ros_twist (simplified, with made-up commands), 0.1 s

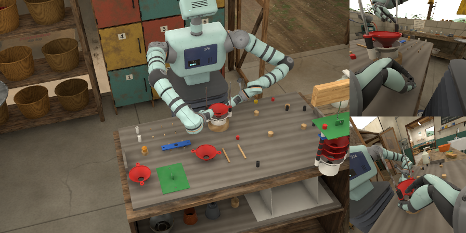R 447 -91 167, -88 0 -47, 0 100 0, 15, tips 12 20 104, 13 59 105, 5 36 61. L 284 60 43, -54 -54 -64, -70 71 0, 4, tips 13 -27 104, 13 -51 105, 5 -37 57. Base. Camera 1873 -493 1306, -78 14 -62, 24 97 -8

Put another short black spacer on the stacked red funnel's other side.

right_twist: {linear: {x: 0.018, y: -0.210, z: -0.021}, angular: {x: 0.00, y: 0.00, z: 0.00}}
right_gripper: {position: 0.015}
right_thumb: {thumb_x: 0.000, thumb_y: 0.000, thumb_z: 0.000}
right_index: {index_x: 0.000, index_y: 0.000, index_z: 0.000}
right_middle: {middle_x: 0.000, middle_y: 0.000, middle_z: 0.000}
left_twist: {linear: {x: 0.034, y: 0.034, z: 0.008}, angular: {x: 0.00, y: 0.00, z: 0.00}}
left_gripper: {position: 0.000}
left_thumb: {thumb_x: 0.000, thumb_y: 0.000, thumb_z: 0.000}
left_index: {index_x: 0.000, index_y: 0.000, index_z: 0.000}
left_middle: {middle_x: 0.000, middle_y: 0.000, middle_z: 0.000}
cmd_vel: {linear: {x: 0.000, y: 0.000}, angular: {z: 0.00}}
